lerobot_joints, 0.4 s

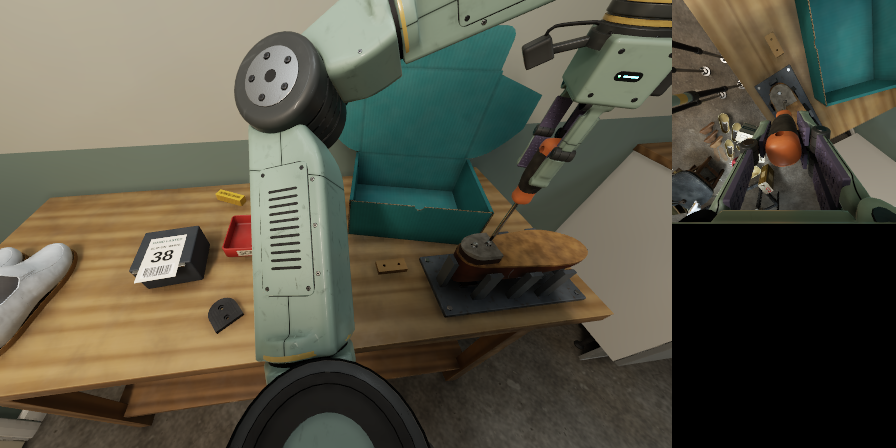R joints -10 124 61 91 54 112 -159, 507 -310 314, 2 -2 -100, 88 -47 3, 32. Torso joints 618. Base. Head -4 46. Camera 237 -5 498, 69 -5 -72, -7 -100 0
{"j1.pos": -10.1, "j2.pos": 123.7, "j3.pos": 61.5, "j4.pos": 91.1, "j5.pos": 53.9, "j6.pos": 111.6, "j7.pos": -159.3, "grip.pos": 27, "t1.pos": 618.0, "forward.pos": 0.0, "left.pos": 0.0, "turn_left.pos": 0.0, "pan.pos": -3.9, "tilt.pos": 46.1}

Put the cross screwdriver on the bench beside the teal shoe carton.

{"j1.pos": -20.1, "j2.pos": 121.9, "j3.pos": 53.6, "j4.pos": 98.3, "j5.pos": 57.1, "j6.pos": 108.1, "j7.pos": -161.5, "grip.pos": 20, "t1.pos": 618.3, "forward.pos": -0.1, "left.pos": 0.1, "turn_left.pos": 0.0, "pan.pos": -4.0, "tilt.pos": 46.0}
